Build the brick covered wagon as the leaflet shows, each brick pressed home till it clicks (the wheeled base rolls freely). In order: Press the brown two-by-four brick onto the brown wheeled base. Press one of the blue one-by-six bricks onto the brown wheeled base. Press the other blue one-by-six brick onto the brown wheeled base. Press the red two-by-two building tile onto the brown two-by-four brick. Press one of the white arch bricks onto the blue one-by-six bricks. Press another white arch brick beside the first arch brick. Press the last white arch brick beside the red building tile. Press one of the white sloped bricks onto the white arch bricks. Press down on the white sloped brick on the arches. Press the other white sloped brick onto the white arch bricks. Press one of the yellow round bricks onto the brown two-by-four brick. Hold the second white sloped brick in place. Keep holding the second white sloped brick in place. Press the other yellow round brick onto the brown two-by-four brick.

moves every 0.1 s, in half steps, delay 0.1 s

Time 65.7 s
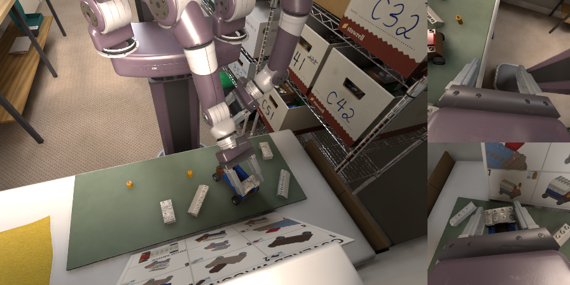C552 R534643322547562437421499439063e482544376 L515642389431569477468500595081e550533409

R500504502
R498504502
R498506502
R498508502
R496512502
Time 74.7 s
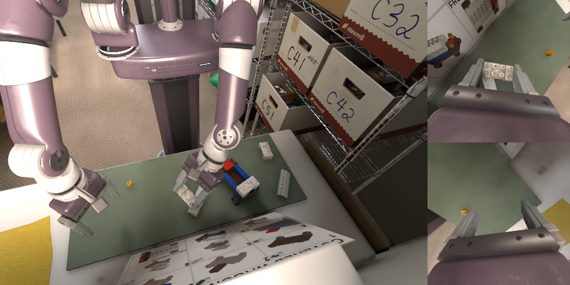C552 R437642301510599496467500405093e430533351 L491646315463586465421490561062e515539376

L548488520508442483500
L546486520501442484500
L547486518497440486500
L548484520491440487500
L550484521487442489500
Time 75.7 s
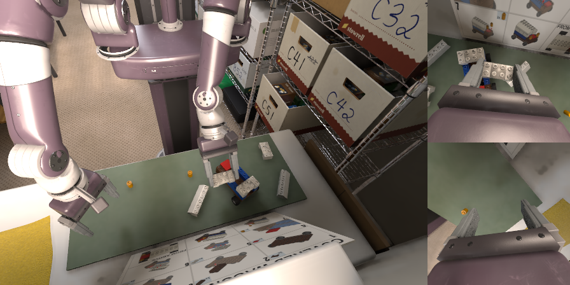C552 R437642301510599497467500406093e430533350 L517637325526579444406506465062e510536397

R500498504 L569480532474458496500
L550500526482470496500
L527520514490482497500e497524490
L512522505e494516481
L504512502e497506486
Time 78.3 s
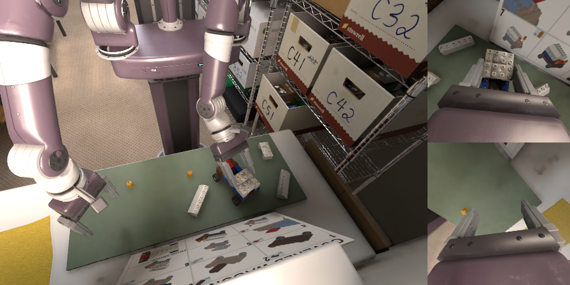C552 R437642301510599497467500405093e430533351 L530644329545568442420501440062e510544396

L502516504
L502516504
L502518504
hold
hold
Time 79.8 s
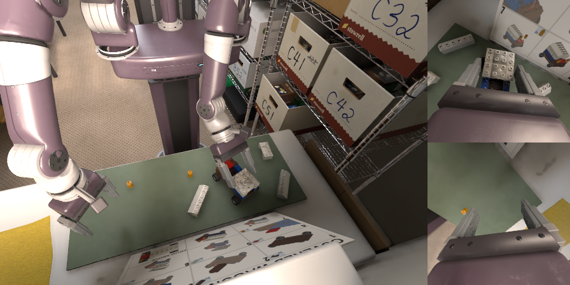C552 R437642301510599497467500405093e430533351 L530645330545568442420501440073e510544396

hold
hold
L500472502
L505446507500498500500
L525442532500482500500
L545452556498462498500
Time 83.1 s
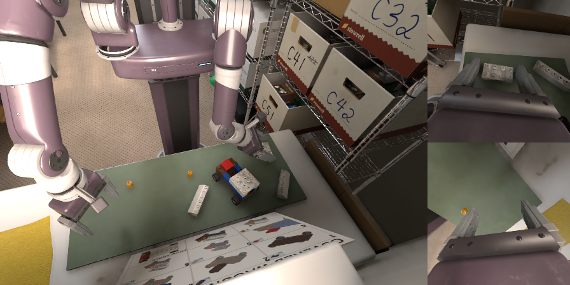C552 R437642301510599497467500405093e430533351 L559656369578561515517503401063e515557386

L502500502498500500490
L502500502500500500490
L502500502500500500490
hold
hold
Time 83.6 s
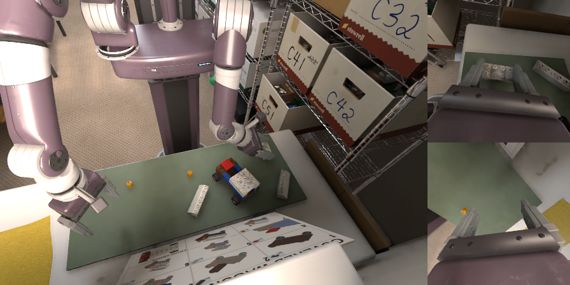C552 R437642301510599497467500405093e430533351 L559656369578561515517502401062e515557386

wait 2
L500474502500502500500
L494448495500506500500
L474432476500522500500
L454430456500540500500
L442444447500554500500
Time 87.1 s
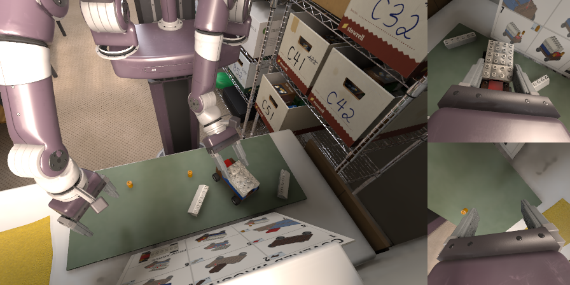C552 R437642301510599497467500405093e430533351 L526643335548562438420502440062e505543397

L500512504
L502516504
L502514502
L502518504
hold
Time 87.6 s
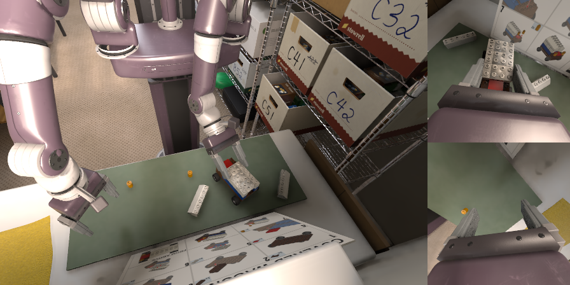C552 R437642301510599497467500405093e430533351 L526644336549561437420502440063e505545397

L502516504
L502508502
L502502502
L502500502
hold
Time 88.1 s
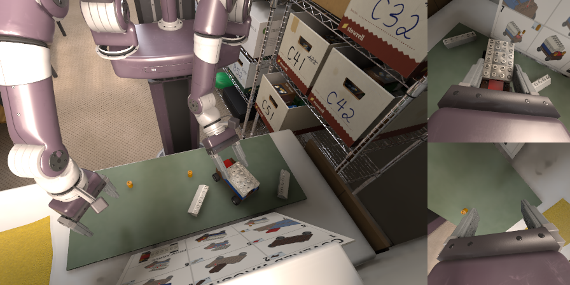C552 R437642301510599497467500405093e430533351 L526644336548561438420502440062e505545397

hold
L502500504500500502511
hold
hold
hold
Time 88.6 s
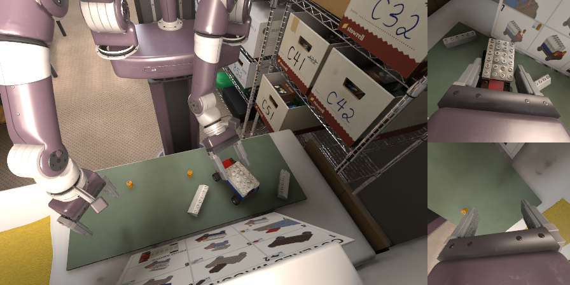C552 R437642301510599497467500405093e430533351 L526644336548562438420502440073e505544397

hold
hold
R517498508500488500500 L500472502498502500500
R537500513500472502500 L502446502500506500500
R553502519500458504500 L516438505510522499500
R558502521500448504500 L529446509520538498500
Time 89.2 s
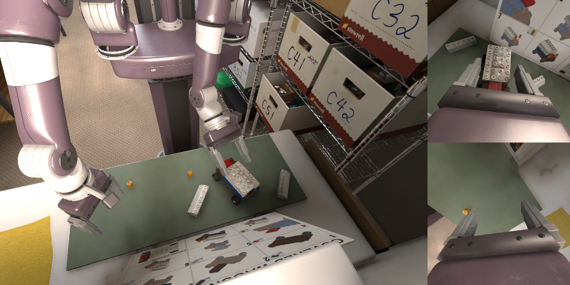C552 R443642303509600498485500401093e434533351 L527636336543563436416503447073e509536401

R556502521502442504500 L539468511529546492500
R548502520500440504500 L541490514533548489519
R541502516500440504500 L535504511535550487500
R537502513500440504500 L529508511533552485500
R533500511498438504500 L525508512531552485500
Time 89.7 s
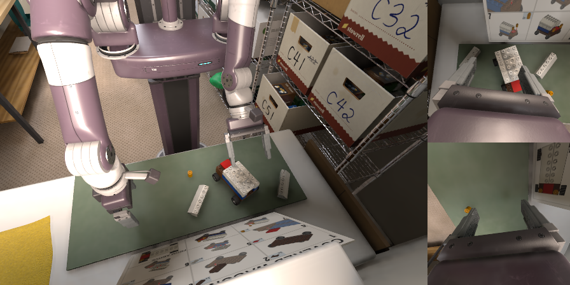C552 R455643307505600502535500406093e441534352 L535633338523578442403520488092e520527405

R531500513498438502500 L523508512529550485500
R531500513498440502500 L523506512527552484500
R529502511498440504500 L521508512527552484500
R529500511496438504500 L521506512525554484500
R527500508496438502500 L519506510525554484500
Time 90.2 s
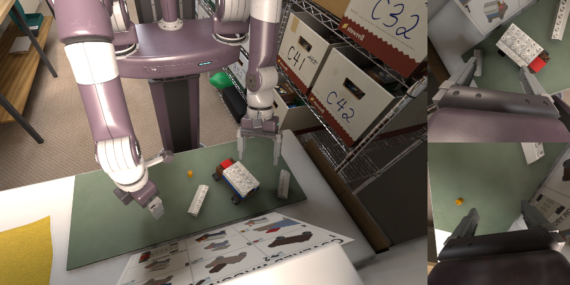C552 R464644310500600501584500446093e449534354 L541636341508591459417529547092e529524402

R527500510496440502500 L519506512523556486500
R527500510498440502500 L519506512523556490500
R527500510496440500500 L521504512521556492500
R529500509496438500500 L523504512521558494500
R529500509496438500500 L523506512518558496500
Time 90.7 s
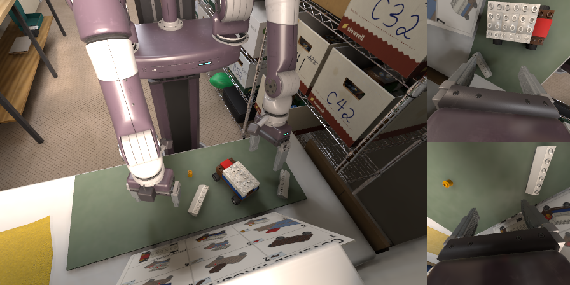C552 R472644312500600498600500501093e454534356 L547637344499597477457521588092e534527399

R531500509496440500500 L523506512518558498500
R533500511496440498500 L527506512518560498500
R533500511496438498500 L531508513516560499500
R537500511496438498500 L537508515516556503500
R541502514496440498500 L539508515514550503500
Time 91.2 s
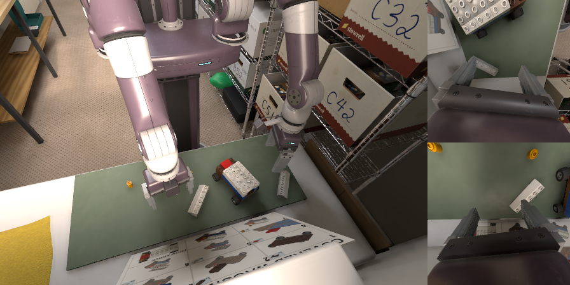C552 R480645314503600495586500551093e457534358 L554640346492599494505507600092e539531395

R547502516496438498500 L535508511512540503500
R551502519496440496500 L527506508508528503500
R553506519498444496500 L514502505504514500500
R551512519498450496500 L504500504
R533522513498464498500
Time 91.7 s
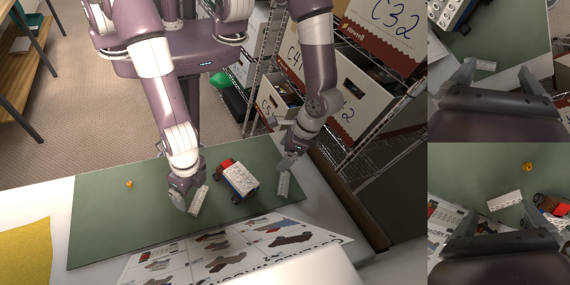C552 R495647319509600496542500591093e464536360 L561641348489599504532499595092e545536391

R513528507500478498500
R502520502500490498500
R498510500
hold
hold
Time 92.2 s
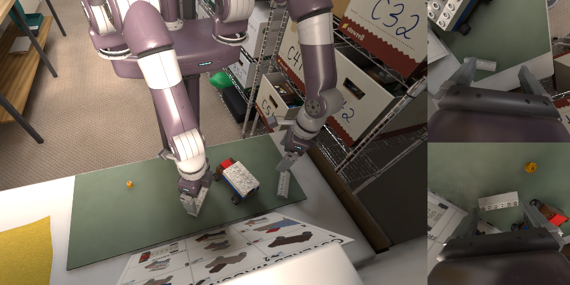C552 R497652319510599497533500594093e466540359 L561641348489599504531499595092e545536391

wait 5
R496498502 L496498502
hold
hold
hold
R496512502
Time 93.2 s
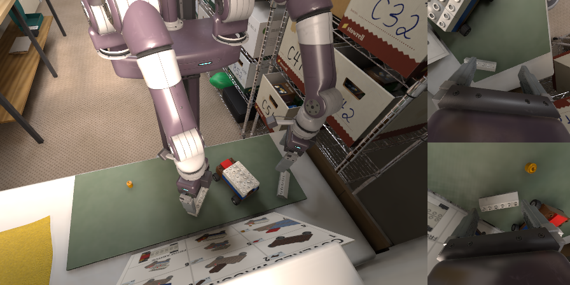C552 R497652319510599497533500594093e466540359 L561641348489599504531499595092e545536391

R494524501
R496526502
R498520500
R498512502
L498496502
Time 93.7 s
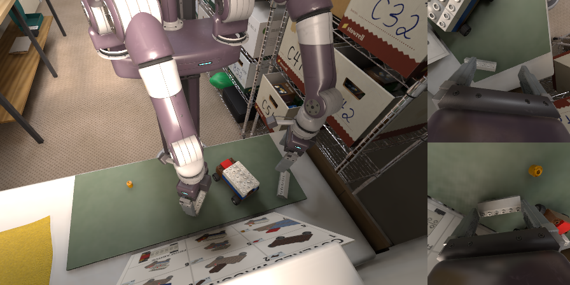C552 R496657319510599497533500594093e466544358 L561642348489599504531499595092e545536391

hold
R498498502500500500497 L498498502
R498500502
hold
R498502502
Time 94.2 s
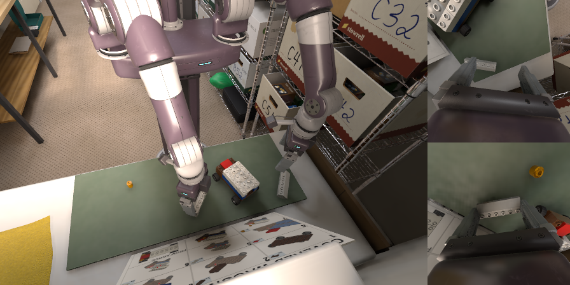C552 R496658319510599497533500594090e466545357 L561641348489599504531499595092e545535391

R498504502
hold
R498506502
R498506502500500500460
R498506502500500500460
R498506502500500500490
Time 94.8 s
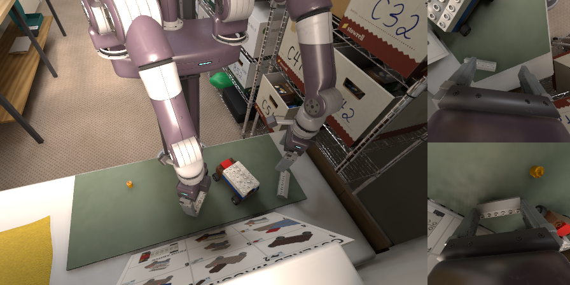C552 R496658319510599497533500594089e466545357 L561641348489599504531499595092e545536391

R498506502500500500490
R498506502500500500490
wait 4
R498482502
R502458504500496500500
R513432507500482500500
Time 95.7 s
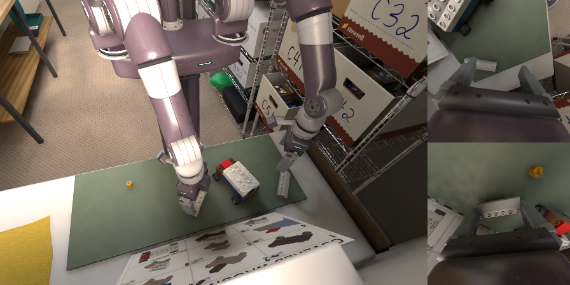C552 R496655319510599497533500594089e466544358 L561642348489599504531499595092e545536391

R527420512500468500500
R541432516500454500500
R549454518500446500500
R551470517502444500500
R549476516502444500500
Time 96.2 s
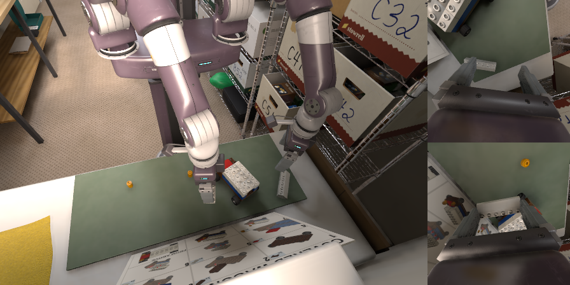C552 R506640323511599500496500600089e468534363 L561641348489599504531499595092e545535391

R549480516500442500500
R553480519500444500500
R558480521500450500500
R558484521500458498500
R541502514500472498500
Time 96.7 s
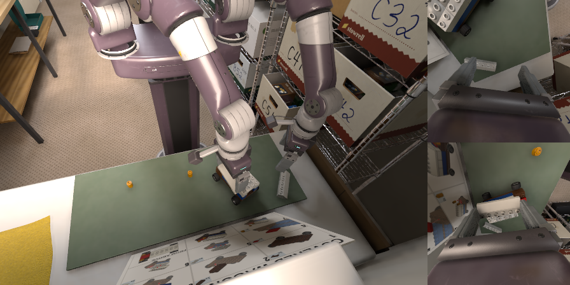C552 R521635327508599506448499585089e475536365 L561641348490599504531499595092e545535391

R518522506500486498500
R504522502500494498500
R498510502
hold
hold
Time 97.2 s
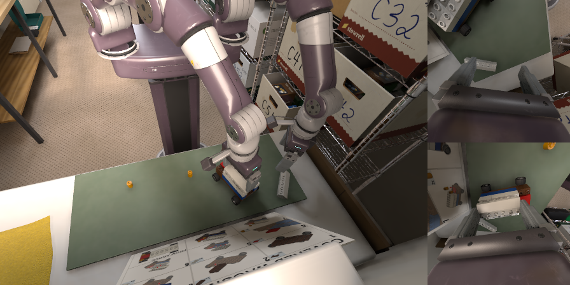C552 R525638329509599508439499579089e479541365 L561641348489599504531499595092e545535391

R498498502
hold
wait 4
R496498502
R494500501498500500500
R494500501
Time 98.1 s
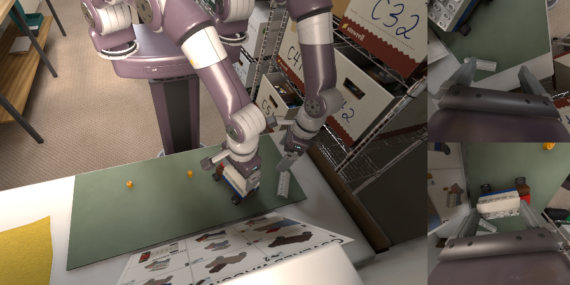C552 R525638329509599507439500580089e479541365 L561641348489599504531499595092e545535391

R496500502
R498502502
R498506502
R498508502
R496512502
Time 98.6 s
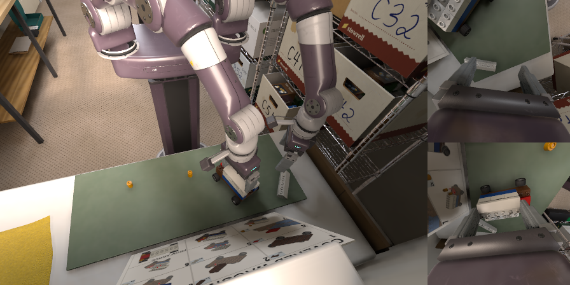C552 R525639329509599507439500580089e479541365 L561641348489599504531499595092e545535391

R494516503
R492520503502500502500
R492526503
R490530503
R488534505
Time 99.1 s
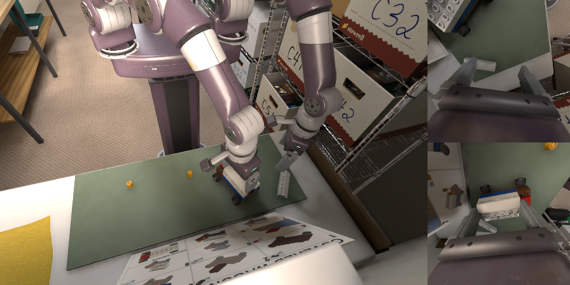C552 R525640328509599507439500579089e479542364 L561641349489599504531500595092e545536391

R488536505
R488536505
R488538505
hold
R488538505499500506500
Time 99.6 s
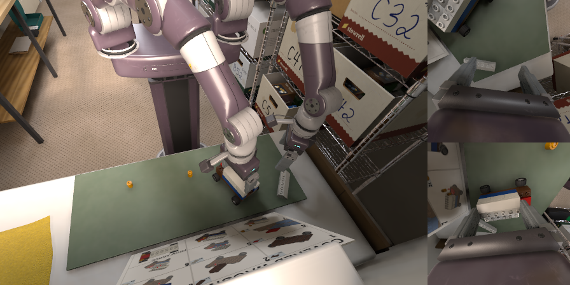C552 R524640329510599508439500579089e479543364 L561641349489599504531500595092e545536391

hold
hold
R492520501500500502500
R496504502498500502500
R498498500
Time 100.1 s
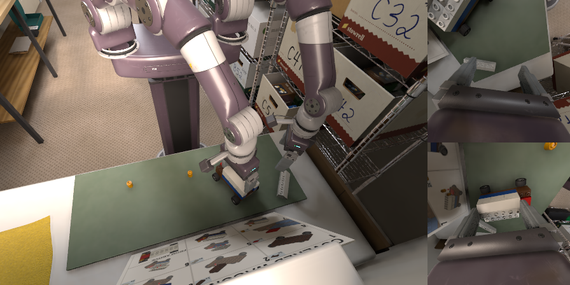C552 R524640329509599507439500580089e479543364 L561641349489599504531500595092e545536391

R498498500498500500510
hold
hold
R498498504
hold
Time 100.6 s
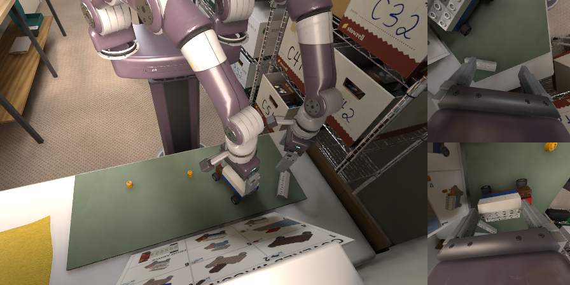C552 R524640329508599506439500580094e479542365 L561641348489599504531499595092e545535391

hold
hold
hold
hold
L504504480
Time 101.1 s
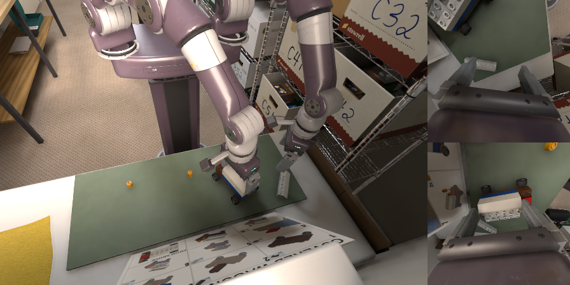C552 R524640329509599506439500580094e479541365 L561641348489599504531499595092e545535391

L510512457
L515522441e516540453
L518528435e519546449
Re502502498 L512534455498500500500e516542459
L502536482e510534479
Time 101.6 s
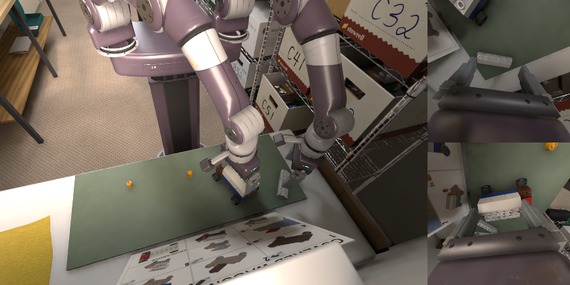C552 R525640328509599506439500580094e479541364 L565647335489599505531499595092e548543382

L498522496
L498510502
L498502502
hold
hold
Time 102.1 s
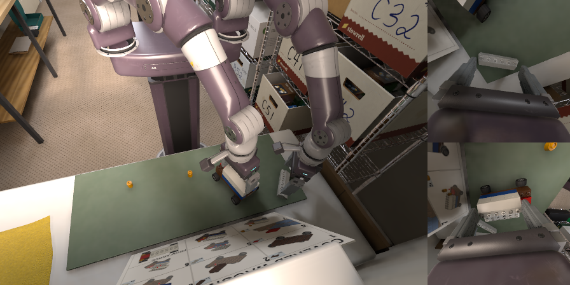C552 R524640329509599506439500580094e479541365 L565651334489599504531500595092e549548379

hold
hold
L498510500
L498524498
L498526498
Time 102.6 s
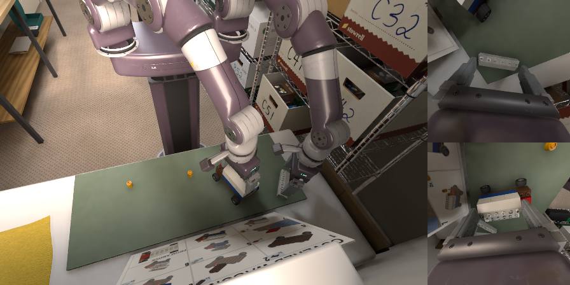C552 R524640329509599506439500580094e479541365 L565654334489599504531500595092e549551379

L500518500
L498510502
hold
L498500502
hold
